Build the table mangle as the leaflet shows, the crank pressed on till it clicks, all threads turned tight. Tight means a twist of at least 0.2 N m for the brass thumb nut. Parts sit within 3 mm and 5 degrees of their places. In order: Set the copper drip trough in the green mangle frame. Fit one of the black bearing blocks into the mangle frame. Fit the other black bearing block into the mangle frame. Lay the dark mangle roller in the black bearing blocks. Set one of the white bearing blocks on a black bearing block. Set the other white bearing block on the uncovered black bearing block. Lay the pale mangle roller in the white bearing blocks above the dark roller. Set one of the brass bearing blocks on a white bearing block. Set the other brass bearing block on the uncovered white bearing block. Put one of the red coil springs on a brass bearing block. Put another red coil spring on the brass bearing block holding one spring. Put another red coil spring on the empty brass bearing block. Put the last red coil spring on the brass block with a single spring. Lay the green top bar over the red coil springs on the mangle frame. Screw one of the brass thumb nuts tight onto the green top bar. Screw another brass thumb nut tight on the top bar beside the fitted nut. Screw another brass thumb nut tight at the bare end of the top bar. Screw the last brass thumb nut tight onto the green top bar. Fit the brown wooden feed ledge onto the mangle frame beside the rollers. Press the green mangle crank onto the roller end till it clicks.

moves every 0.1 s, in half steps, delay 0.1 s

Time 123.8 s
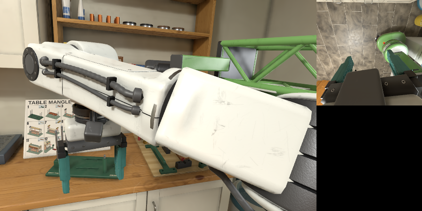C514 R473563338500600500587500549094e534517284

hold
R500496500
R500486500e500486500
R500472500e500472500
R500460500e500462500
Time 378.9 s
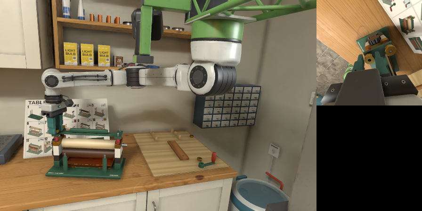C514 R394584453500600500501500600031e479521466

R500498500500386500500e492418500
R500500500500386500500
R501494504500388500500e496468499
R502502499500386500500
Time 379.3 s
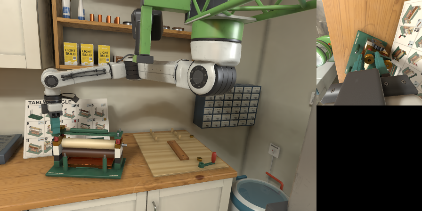C514 R394584453500600501434500575031e478511466

R500498500501386502500e501498502
R499498498500386500500
R500498500500386500500
R500500500500386500500e498502501
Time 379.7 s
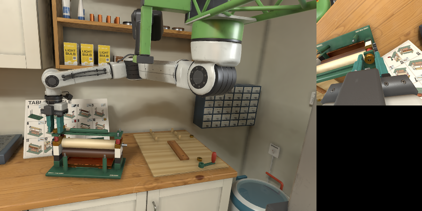C514 R394584453500600500400500491031e478512466

R502500499500386500500
R499500498500386500500e500498500
R500498500500386500500
R500498500500386500486
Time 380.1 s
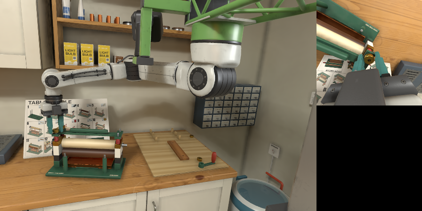C514 R394584453500600500440500420031e478512466

R500500500500386500500e500504500
R500500500500394500500
R500500500500432500500
R502500499500474500500
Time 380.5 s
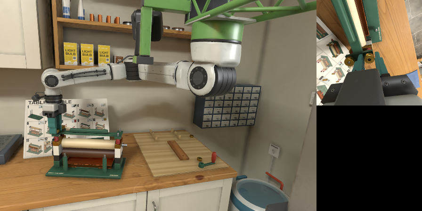C514 R394584453500600500513500401025e478513466

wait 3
R502500499500502500504
hold
hold
R502500499500544500500e502494501
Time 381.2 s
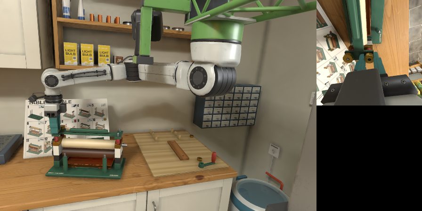C514 R394584453500600500518500402024e478513466

R502500499500586500500
R502500499500604500500e502496501
R502500499500608500500
R501500498500608500500e500496500
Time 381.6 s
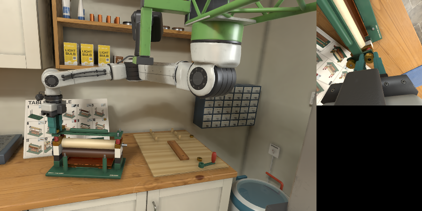C514 R394584453500600500461500408024e478512466

R501500498500608500500
R501500498500606500500e500494500
R501500498500606500500
R501500498500606500500e500496500
